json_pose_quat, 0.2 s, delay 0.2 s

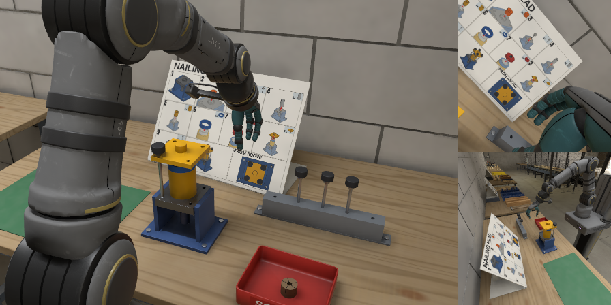R 556 -2 219, -1 -1 -100, 99 -10 -1, 41, tips 12 12 104, 20 66 105, 5 66 105. Base. Camera -177 -264 605, 82 33 -47, 38 -93 0
{"arm": {"position": [0.556, -0.002, 0.219], "rotation": [0.002, -0.743, -0.669, 0.007], "gripper": 0.041, "thumb": [0.012, 0.012, 0.104], "index": [0.020, 0.066, 0.105], "middle": [0.005, 0.066, 0.105]}, "base": [0.000, 0.000, 0.000]}

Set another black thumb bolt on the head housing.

{"arm": {"position": [0.615, -0.092, 0.167], "rotation": [0.000, -0.567, -0.824, 0.002]}}
